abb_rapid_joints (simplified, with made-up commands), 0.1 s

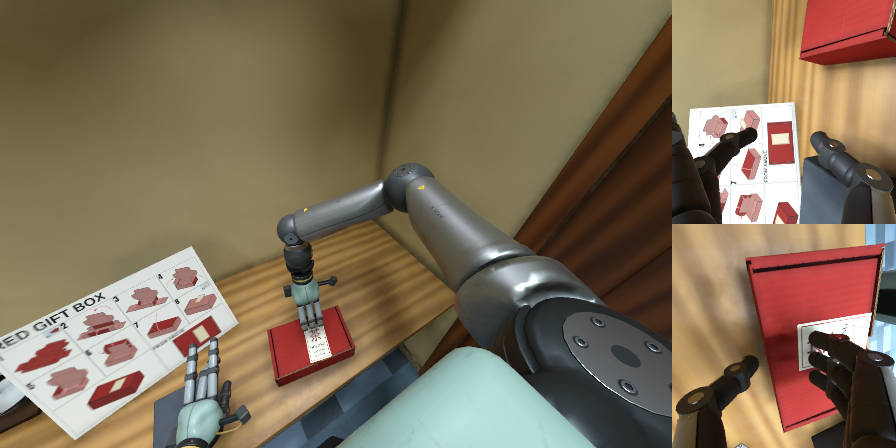R joints 86 29 -114 90 -68 10 -15, 469 -158 868, -24 5 -97, -94 23 25, 51, tips 0 -36 145, 23 33 147, 0 33 147, -23 33 146. L joints -1 49 -71 131 46 -32 24, 416 96 923, 83 -34 -44, -46 3 -89, 55, tips 0 37 145, 23 -102 129, 0 -35 147, -23 -101 131. Torso joints 815. Base. Camera 126 -43 1550, 64 -39 -66, -52 -86 0
T_ROB_R: MoveAbsJ [86.4,28.8,-114.2,90.2,-68.0,10.3,-15.3], v10, fine, tool0;
T_ROB_R: g_MoveTo 50.9;
T_ROB_R: Set_thumb [0.0,-35.6,145.2];
T_ROB_R: Set_index [23.0,33.5,146.7];
T_ROB_R: Set_middle [0.0,33.1,146.5];
T_ROB_R: Set_ring [-23.0,33.4,146.4];
T_ROB_L: MoveAbsJ [-0.8,49.3,-70.7,131.0,46.1,-32.1,24.4], v10, fine, tool0;
T_ROB_L: g_MoveTo 54.6;
T_ROB_L: Set_thumb [0.0,36.9,145.3];
T_ROB_L: Set_index [23.0,-102.4,129.4];
T_ROB_L: Set_middle [0.0,-35.3,146.8];
T_ROB_L: Set_ring [-23.0,-101.1,130.6];
Set_torso [815.2];
Set_base [0.0,0.0,0.0];

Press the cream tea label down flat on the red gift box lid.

T_ROB_R: MoveAbsJ [85.6,29.1,-114.4,90.4,-67.4,9.6,-15.3], v40, fine, tool0;
T_ROB_R: Set_thumb [0.0,-35.3,145.2];
T_ROB_R: Set_index [23.0,33.7,146.7];
T_ROB_R: Set_middle [0.0,33.3,146.5];
T_ROB_R: Set_ring [-23.0,33.6,146.4];
T_ROB_L: g_MoveTo 55.0;
T_ROB_L: Set_thumb [0.0,37.4,145.3];
T_ROB_L: Set_index [23.0,-102.3,129.5];
T_ROB_L: Set_middle [0.0,-35.1,146.8];
T_ROB_L: Set_ring [-23.0,-103.2,128.5];
